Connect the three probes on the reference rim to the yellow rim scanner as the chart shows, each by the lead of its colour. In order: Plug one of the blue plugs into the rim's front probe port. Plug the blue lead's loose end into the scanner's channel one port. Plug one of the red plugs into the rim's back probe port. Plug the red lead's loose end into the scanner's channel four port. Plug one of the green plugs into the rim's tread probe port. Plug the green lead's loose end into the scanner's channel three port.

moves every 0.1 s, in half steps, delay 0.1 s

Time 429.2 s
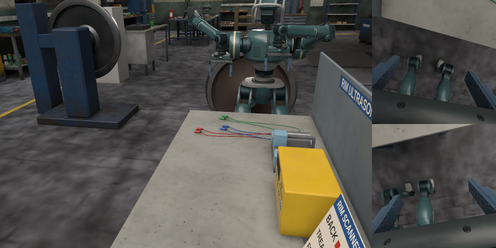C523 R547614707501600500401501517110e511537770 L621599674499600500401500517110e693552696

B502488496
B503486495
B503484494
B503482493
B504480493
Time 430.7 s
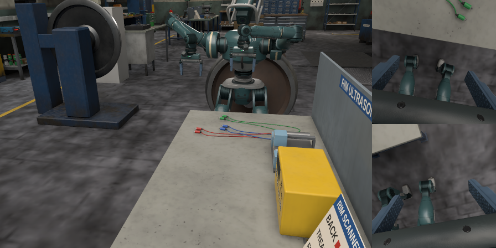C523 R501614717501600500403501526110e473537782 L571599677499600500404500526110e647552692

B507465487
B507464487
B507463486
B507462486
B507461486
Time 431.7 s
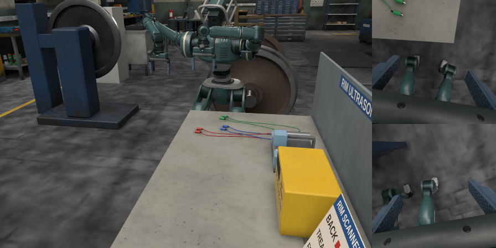C523 R451614732501600500407501536110e430537800 L517599685500600500407500536110e594552692

B507460486
B507460486
B507460485
B507461485
B507462486
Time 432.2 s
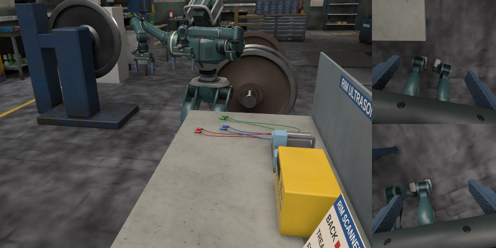C523 R425614743501600500409501541110e409537812 L488599692500600500409500542110e566552695

B507462487
B507462487
B506464487
B506464486
B506465487
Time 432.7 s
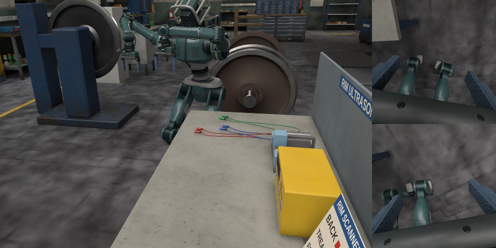C523 R402614754501600500411501546110e389537824 L462599700500600500411500546110e540552698

B506467488
B506468488
B506469489
B506470489
B505471490
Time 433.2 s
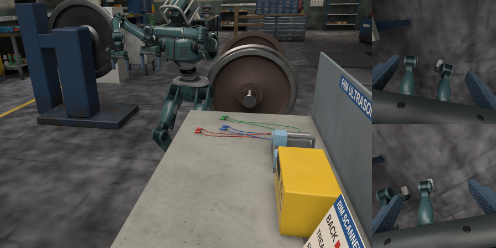C523 R382614765501600499413501550110e372537835 L440599708500600500414500550110e517552703

B505473490
B505475491
B504477491
B504479492
B504480493
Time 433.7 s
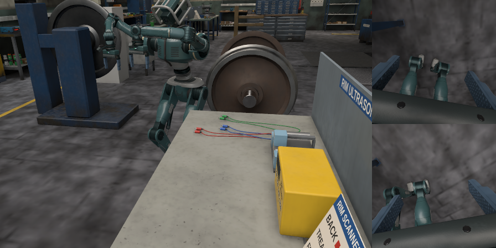C523 R367614774501600499415501553110e359537845 L422599715500600500416500554110e499552707

B503481494
B503484494
B503486494
B502488495
B502490497
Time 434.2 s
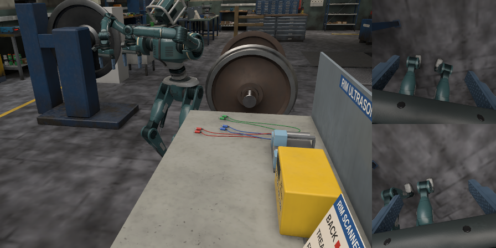C523 R357614780501600499417501555110e351537852 L411599720499600500417500556110e487552710

B502491497
B501493498
B501496498
hold
B501499500
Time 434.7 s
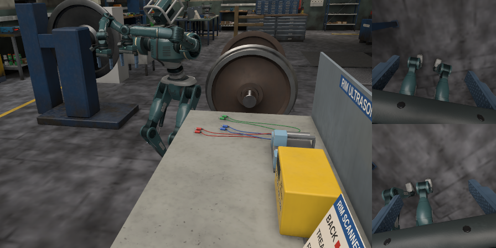C523 R353614783501600499417501556110e347537855 L407599722499600500417500556110e481552712

B503499503
B507498505
B511497507
B515495510
B519494513
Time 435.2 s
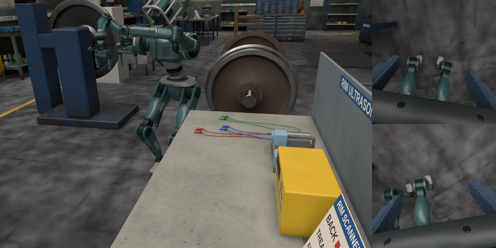C523 R351614778501600499416501555110e344537851 L406599718499600500416500555110e481552710

B523494515
B526493517
B530492520
B533491522
B537490524
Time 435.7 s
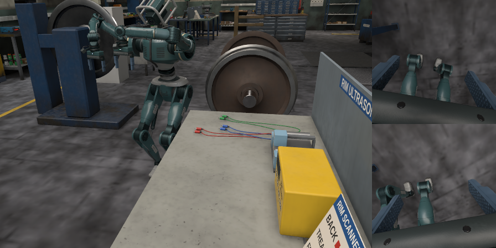C523 R343614761501600499413501549110e332537835 L402599705499600500413500549110e477552702

B540490526
B543489528
B546488530
B548487532
B551487534
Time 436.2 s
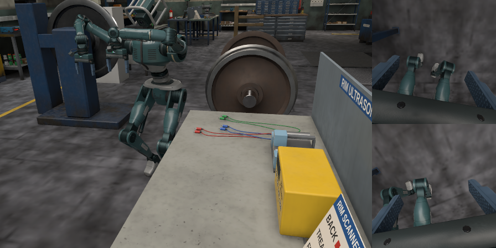C523 R333614731501600500408501539110e314537805 L397599682499600500408500540110e472552688

B554487536
B557486537
B559485539
B560485540
B563484542
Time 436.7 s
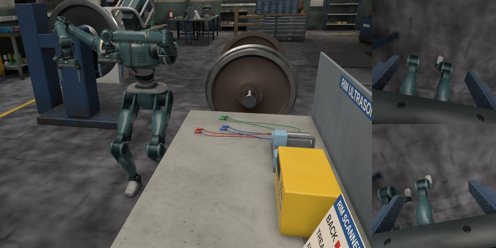C523 R324614691501600500403501526110e296537762 L395599651500600500403500526110e468552669

B565484542
B567484544
B567484544
B569483546
B571482547
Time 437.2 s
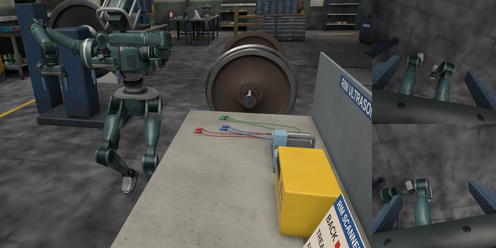C523 R321614643501600500400501509110e282537708 L398599615499600499400500509110e467552645

B571482547
B572483547
B572483547
B572483547
B572482548
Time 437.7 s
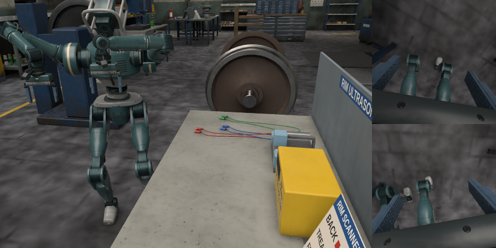C523 R327614590501600500400501491110e277537648 L407599577500600500400500491110e471552619

B572482548
B571483547
B572483547
B571483546
B569483545
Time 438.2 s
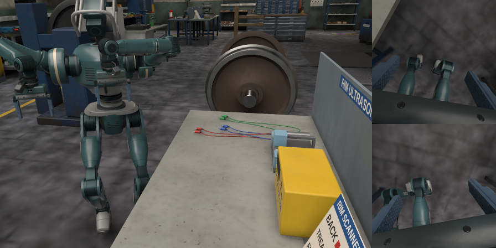C523 R343614539501600500404501472110e283537587 L424599542500600499404500473110e479552595

B567483544
B567484544
B565484543
B563484542
B561485541
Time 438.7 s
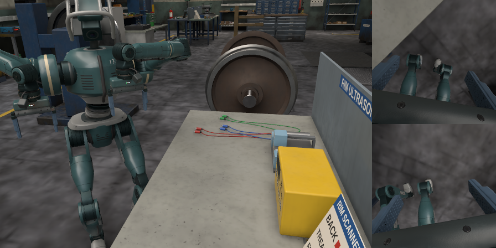C523 R366614496501600500410501457110e298537532 L445599512500600500410500457110e490552573

B559485539
B556486537
B554486535
B551487534
B549488532
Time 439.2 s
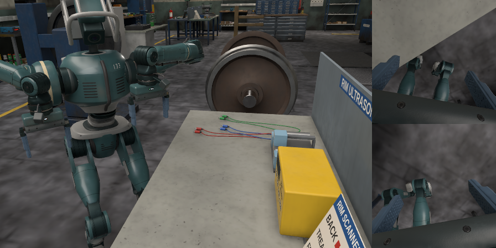C523 R391614462501600500417501444110e319537487 L467599490500600499417500444110e503552556

B546488530
B543489528
B539490526
B536490524
B533491522
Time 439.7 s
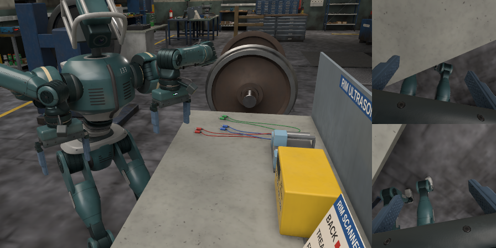C523 R413614440501600501424501435110e340537455 L486599475500600499424500435110e515552545

B530492520
B525493517
B521494514
B518495512
B515496510
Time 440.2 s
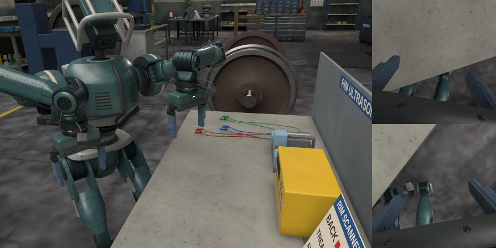C523 R428614427501600501428501430110e355537436 L498599467500600499428500430110e522552538

B511497507
B507498505
B504499503
hold
hold
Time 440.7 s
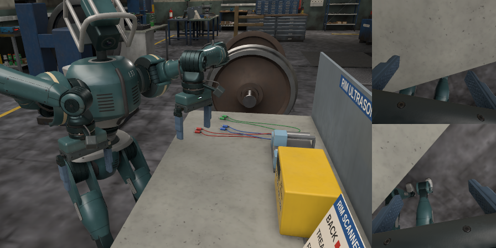C523 R433614423501600501430501429110e361537430 L502599465500600499430500429110e525552536

hold
L504504518500498500460
L511510538500494500460
L518514555498486499460
L520516563497476496460
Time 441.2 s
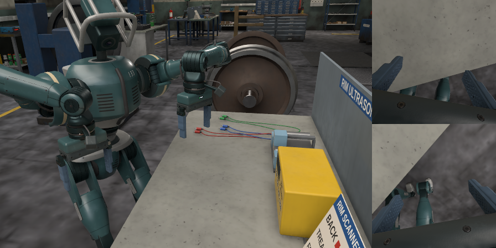C523 R433614423501600501430501429110e360537430 L504600470500600499432499427096e528553540

L520516563497468496460
L517516557497464496460
L515514551499464497460
L515514549500462496463
L515514549498462495500
